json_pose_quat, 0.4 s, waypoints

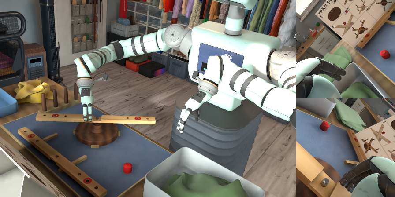R 499 -300 93, -6 6 -100, 70 72 0, 26, tips 13 19 104, 18 57 105, 3 58 105. L 394 76 204, 0 0 -100, -100 1 0, 81, tips 13 10 103, 18 -89 104, 3 -90 105. Base. Camera 1075 446 678, -69 -56 -46, -66 74 9
{"right": {"position": [0.499, -0.300, 0.093], "rotation": [0.039, -0.375, -0.926, -0.014], "gripper": 0.026, "thumb": [0.013, 0.019, 0.104], "index": [0.018, 0.057, 0.105], "middle": [0.003, 0.058, 0.105]}, "left": {"position": [0.394, 0.076, 0.204], "rotation": [0.002, 0.704, -0.710, 0.001], "gripper": 0.081, "thumb": [0.013, 0.010, 0.103], "index": [0.018, -0.089, 0.104], "middle": [0.003, -0.090, 0.105]}, "base": [0.000, 0.000, 0.000]}

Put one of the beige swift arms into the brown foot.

{"right": {"position": [0.498, -0.299, 0.082], "rotation": [0.004, -0.375, -0.927, 0.002], "gripper": 0.012, "thumb": [0.015, 0.043, 0.096], "index": [0.017, 0.041, 0.100], "middle": [0.004, 0.049, 0.102]}}
